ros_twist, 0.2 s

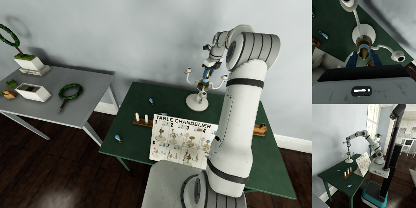R 711 -6 1036, 1 0 -100, 69 -72 0, 40. Base. Head 13 52. Camera -3 167 1570, 60 14 -78, 23 -97 0

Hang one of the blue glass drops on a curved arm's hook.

twist: {linear: {x: -0.002, y: -0.001, z: 0.104}, angular: {x: 0.00, y: 0.00, z: 0.00}}
gripper: {position: 0.040}
cmd_vel: {linear: {x: 0.000, y: 0.000}, angular: {z: 0.00}}
head: {pan: 0.00, tilt: 0.00}
